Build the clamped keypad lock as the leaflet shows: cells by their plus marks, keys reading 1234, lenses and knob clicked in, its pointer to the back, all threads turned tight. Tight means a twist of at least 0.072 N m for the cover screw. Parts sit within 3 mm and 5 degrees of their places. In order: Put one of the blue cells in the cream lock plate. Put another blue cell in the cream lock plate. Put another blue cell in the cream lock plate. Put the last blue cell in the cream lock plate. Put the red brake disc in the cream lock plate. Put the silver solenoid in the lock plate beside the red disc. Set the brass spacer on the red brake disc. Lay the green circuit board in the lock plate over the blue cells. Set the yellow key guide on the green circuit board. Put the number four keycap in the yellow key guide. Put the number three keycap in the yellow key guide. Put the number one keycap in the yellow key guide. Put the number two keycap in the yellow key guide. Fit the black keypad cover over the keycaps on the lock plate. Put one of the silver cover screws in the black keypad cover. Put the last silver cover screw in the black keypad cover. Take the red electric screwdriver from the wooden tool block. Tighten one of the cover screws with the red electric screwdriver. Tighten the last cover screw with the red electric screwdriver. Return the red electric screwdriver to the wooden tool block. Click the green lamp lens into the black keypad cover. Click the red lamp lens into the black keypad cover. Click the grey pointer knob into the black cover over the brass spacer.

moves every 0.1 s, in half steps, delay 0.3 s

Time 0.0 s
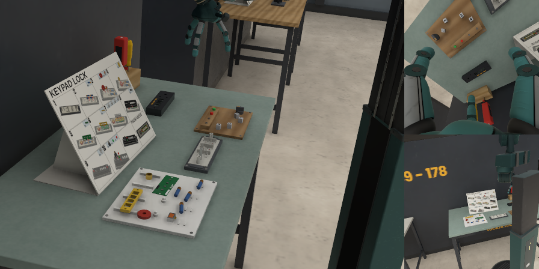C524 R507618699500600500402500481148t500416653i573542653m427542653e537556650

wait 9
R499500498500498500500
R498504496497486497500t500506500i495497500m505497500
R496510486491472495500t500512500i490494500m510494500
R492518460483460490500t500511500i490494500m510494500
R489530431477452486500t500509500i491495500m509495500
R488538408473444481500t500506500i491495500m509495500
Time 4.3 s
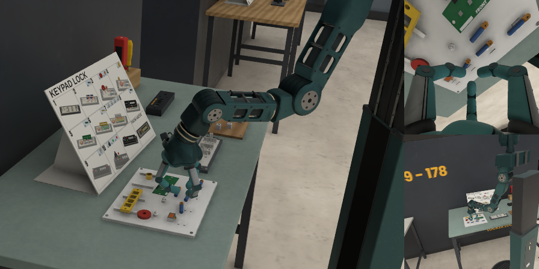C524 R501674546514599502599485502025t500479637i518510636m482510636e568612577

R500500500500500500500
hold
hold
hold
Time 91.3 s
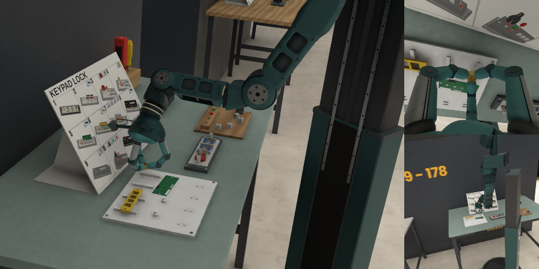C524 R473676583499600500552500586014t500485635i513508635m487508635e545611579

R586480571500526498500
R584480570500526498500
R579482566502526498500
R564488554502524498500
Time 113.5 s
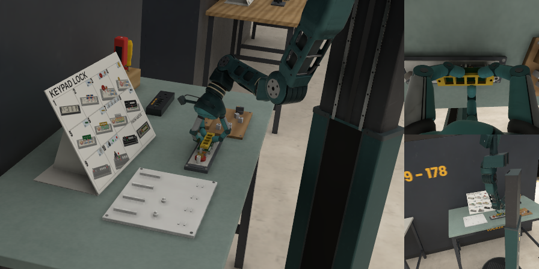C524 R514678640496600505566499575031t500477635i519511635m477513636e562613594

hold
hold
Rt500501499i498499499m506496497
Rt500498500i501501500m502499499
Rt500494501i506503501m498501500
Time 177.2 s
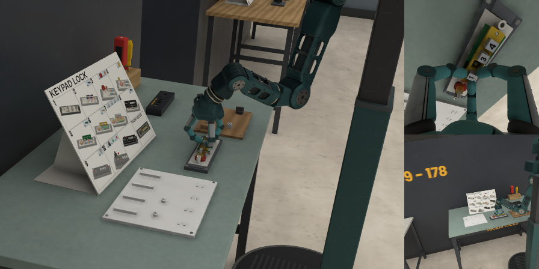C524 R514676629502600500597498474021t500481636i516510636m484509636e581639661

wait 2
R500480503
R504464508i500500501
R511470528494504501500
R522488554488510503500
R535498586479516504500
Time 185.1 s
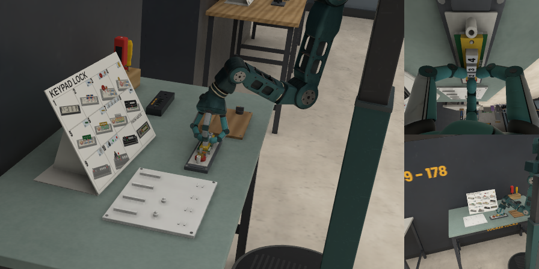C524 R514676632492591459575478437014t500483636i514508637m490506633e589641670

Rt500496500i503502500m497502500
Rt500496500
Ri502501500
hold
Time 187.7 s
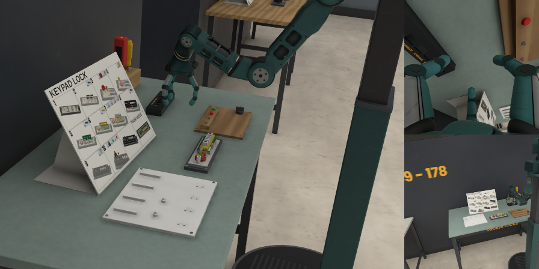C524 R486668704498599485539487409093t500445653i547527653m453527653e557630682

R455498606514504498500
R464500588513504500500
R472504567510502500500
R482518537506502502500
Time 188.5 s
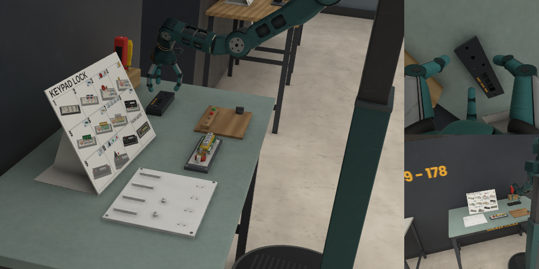C524 R472671741501600499532499405093t500445653i547527653m453527653e538611699

hold
hold
hold
hold
R502514504
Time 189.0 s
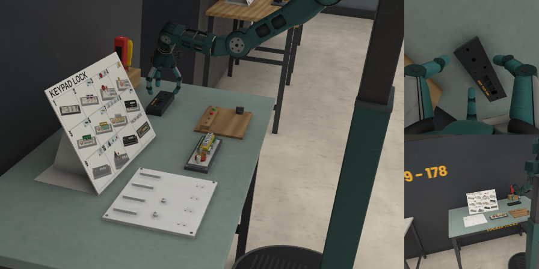C524 R471673741500600500532500405093t500445653i547527653m453527653e538611699

R502528507
R502532507
R500528503
R500522500
R500516500
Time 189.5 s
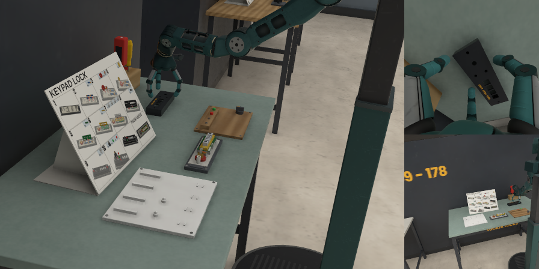C524 R472676741500600499532500405093t500445653i547527653m453527653e538611699

R500508500
hold
hold
Rt500503500i498499500m502499500
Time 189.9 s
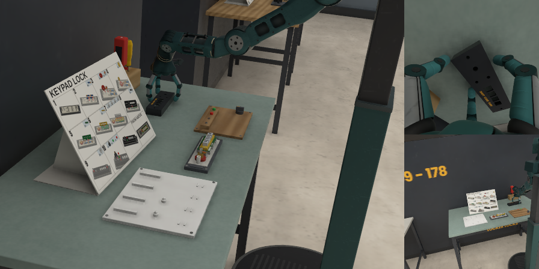C524 R472681742500600500532500405093t500445653i547527653m453527653e537610700

Rt500508500i493496500m507496500
Rt500512498i490494498m510494498
Rt500501500i498499500m502499500
Rt500504499i494496499m506497499
R500500500t500508500i488493499m510494499
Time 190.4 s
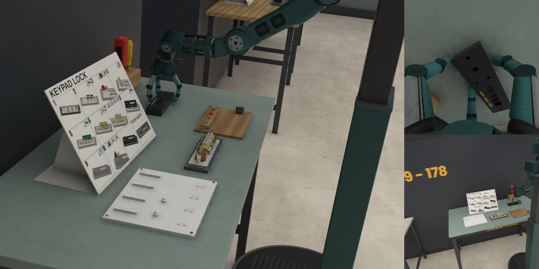C524 R472681742500600500532500405085t500450653i544525653m456525653e537610700

Rt500512498i485491497m514492497
hold
Rt500511498i481489496m515491497
hold
Ri481489497m513493498
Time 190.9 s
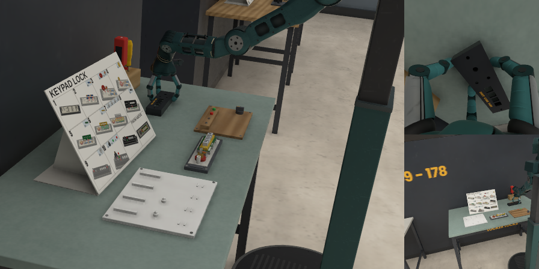C524 R472681742500600500532500405075t500456652i542524652m462522652e537610700

R500498500
R500490500503500502500m512494497
R502480497505502504500
R506470485502512507500m512495497
R510464470495526514500m512495497
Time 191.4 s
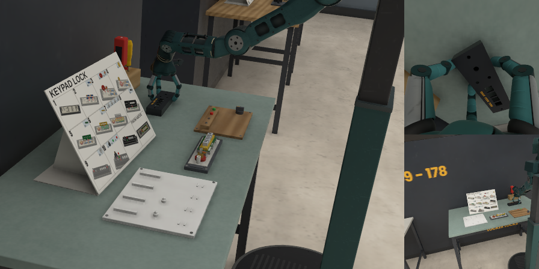C524 R472680742500600500532500405071t500459652i543525653m465520652e537610700

R518474443482550524500m512496497
R525486421470568533500m512496497
R528492406464580538500
R531494398460584540500
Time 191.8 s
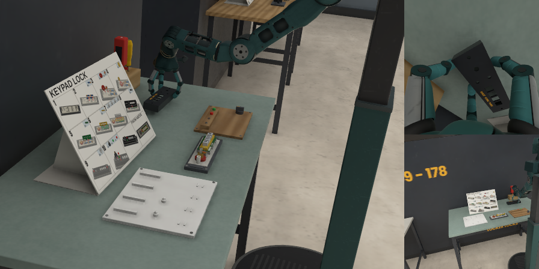C524 R473674737492600499519501402071t500459652i543525653m465520652e542616697

R537494395457584537500
R539492395455582536500
R539488395453580532500
R539488395453576529500
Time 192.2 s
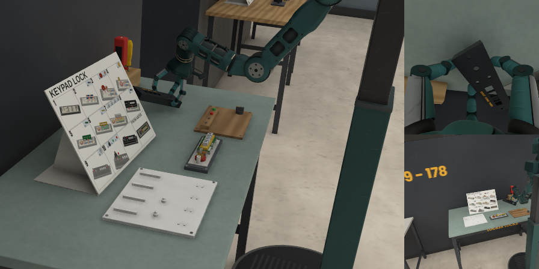C524 R478672717460591489466473410070t500460652i543525653m465520652e555628689

R539486392452572524500
R539486392448568519500
R536486392446566515500
R534486395446564509500
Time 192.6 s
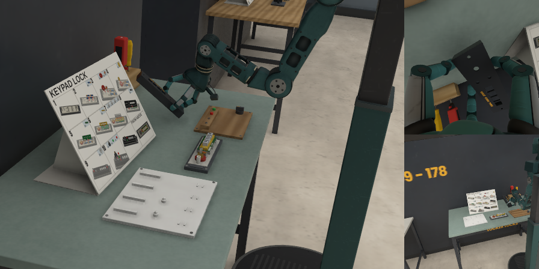C524 R486669695434574493436439454070t500460652i543525653m465520652e572637680

R532486394443560499500
R529486394443558492500
R528488393446556482500
R527488390448554473500
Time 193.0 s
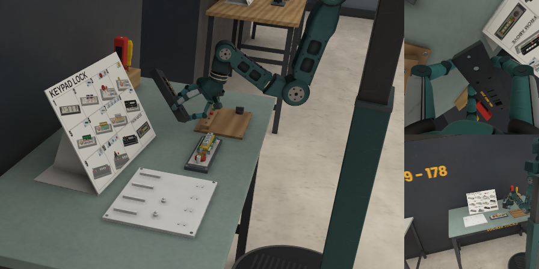C524 R494665673426567502434426513070t500460652i543525653m465520652e584641674

R526486389452552464500
R526484389457548457500
R529480392465544454500
R532480394471540448500
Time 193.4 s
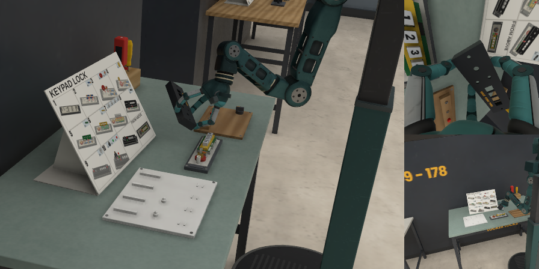C524 R501663651438578504441450564070t500460652i543525653m465520652e584641671

R535480401480536447500
R535486411486532449500
R526506432494526455500
R515528456499518464500
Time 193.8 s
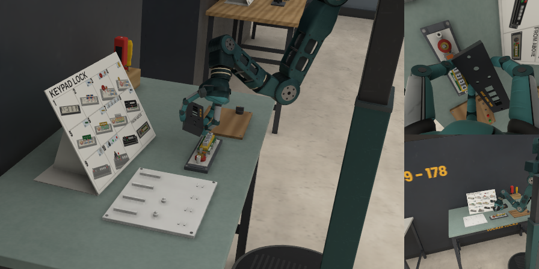C524 R508660628469595499455486588070t500460652i543525653m465520652e573637665

R507536478501510478500
R500532493503504490500
R498518499
hold
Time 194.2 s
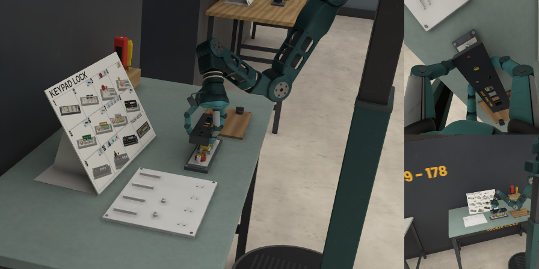C524 R514663616498600500469500595070t500460652i543525653m465520652e564633658

hold
hold
hold
hold
hold
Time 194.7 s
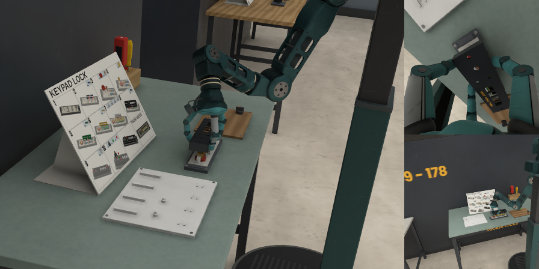C524 R514666615500600500470500595070t500460652i543525653m465520652e564633658

R500500500500500503500
R503502500502500504500
R503504500
R503506500502500501500
R503516500
R502526501
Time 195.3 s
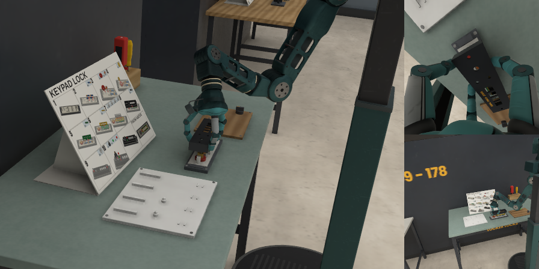C524 R514666615498600501470499595070t500460652i543525653m465520652e565633658

R500536500
R500538500
R500532500
R500522500
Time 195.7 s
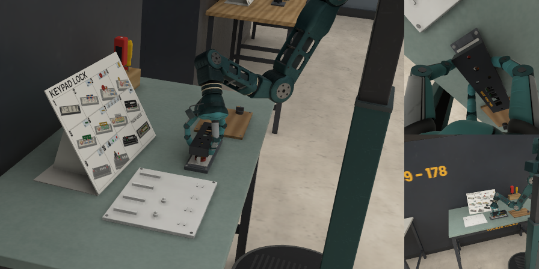C524 R514670615498600502470498595070t500460652i543525653m465520652e566634658

R500510500
hold
hold
R500500500t500506499i485491497m509495498
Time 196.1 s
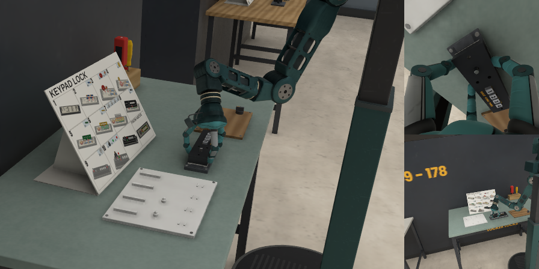C524 R514677615498600502470498595070t500460652i543525653m465520652e568635659

Rt500502500i495497500m503498500
Rt500499501i501500500m500500501
Rt500499501m499501501
Rt500498500i501501500m498501500
Rt500497500i501501500m498501500
Rt500492500i504502500m493504500
Rt500489500i506503500m489506500
Ri504502500
Ri501500500m495503500
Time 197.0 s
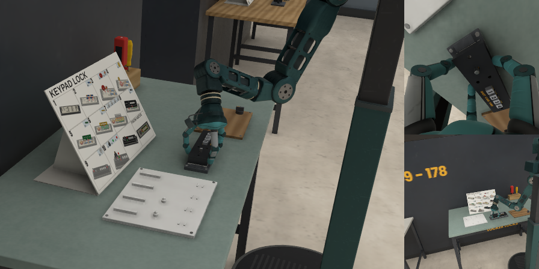C524 R514677615498600502470498595076t500457652i545526653m463521652e568635659

Ri498499499
hold
Ri498499500
hold
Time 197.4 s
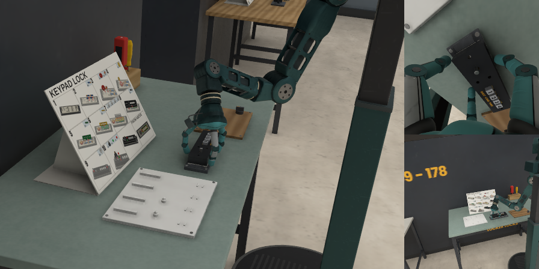C524 R514677615498600502470498595093t500446652i548528653m453527653e568635659

hold
R502480501
R502460501499498502500t500503500i498499500m502499500
R501452506498492506500t500509500i493496500m507496500
R502456514498486513500t500512496i490494497m510494496
R504470528501472526500t500512493i490494495m510494494
R504484541503460540500t500511488i490494489m510494489
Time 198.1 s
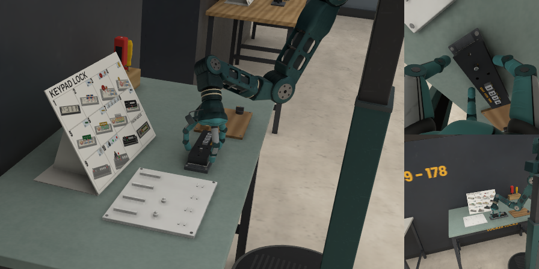C524 R514673615497600501469498595091t500447652i547527653m453527653e567634659

R503492550507450550500t500512488i489494486m511494487
R501494558511444558500t500511491i490494489m510494490
R501492561517440560500i490494494m509495495
R504488561523440560500i491495498m508495498
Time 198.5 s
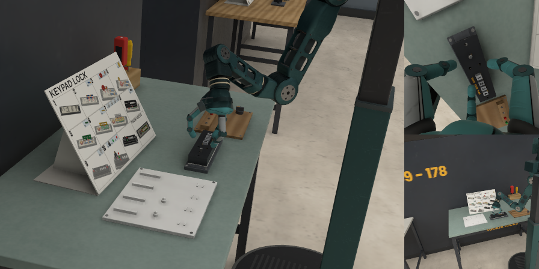C524 R514666621479598499453491588062t500462645i535520647m466520646e572637662

R506482562531438556500i490494500m510494500
R507480563537436553500t500502500i496497500m505497500
R507480563545434547500t500505500i496497500m505497500
R507480563553432543500t500506500
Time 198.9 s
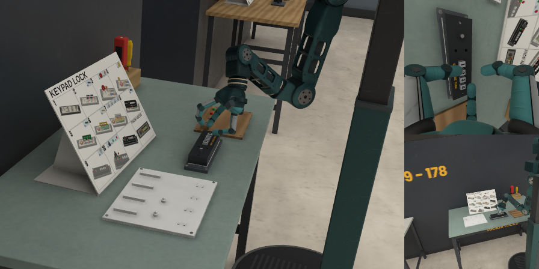C524 R514664633442581491432457559037t500473637i522513637m477513637e589641670

R506478562559432535500
R506478562562434527500t500504500
R501480561566436519500t500504500
R500480560568436513500t500503498i494497497m506497497
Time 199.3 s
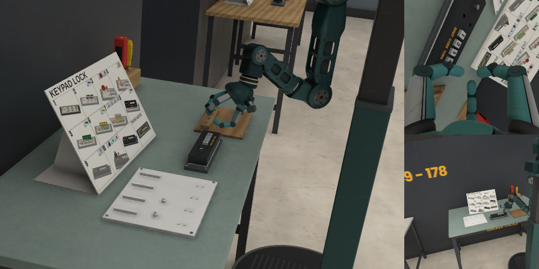C524 R515659646424561480436423507024t500477637i516510637m484509637e603642675

R499478562568440503500t500501500i499500500m500500499
R496478562567442498500t500503498i496497497m504498497
R494480561564446491500t500501501i502501501m497501501
R491484561561450486500
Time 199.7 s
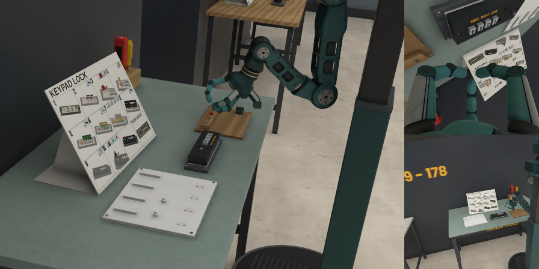C524 R516654659427561470461426445018t500482636i515509636m486508636e606642675

R491488561554454478500
R491496558552456471500
R494514558548456463500
R497532553543456457500
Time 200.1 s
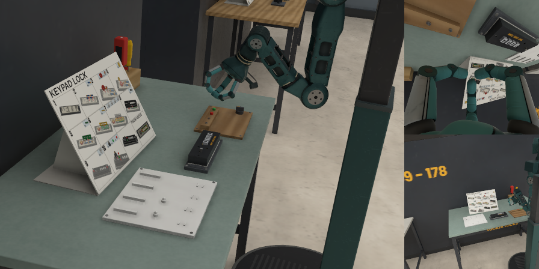C524 R516651673442578476489463408016t500483636i514508635m486508635e598642674

R502554547536458452500
R505572536529462452500
R503580522516472462500
R502576511506484475500
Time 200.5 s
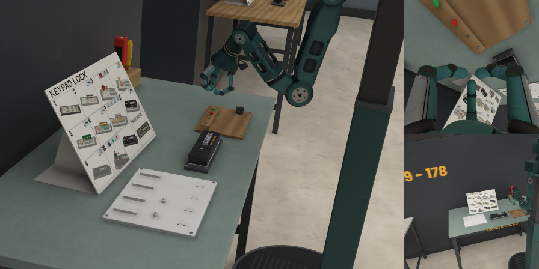C524 R516654685470595490516495401018t500483636i515508636m485509636e586641674

R499554504
R500530500
R500512500499502502500
R500504500499502502500
